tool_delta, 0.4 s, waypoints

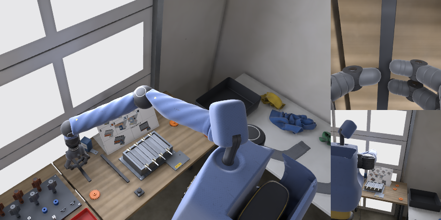R -433 1674 1119, -1 100 1, 75 0 66, 10, tips 0 -19 159, 15 14 160, -15 14 160. Base. Camera 1736, 4 72 69, 100 -5 0

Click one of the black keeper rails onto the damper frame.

R480590363500500540490t500511494i500492496m500492496 B500500500
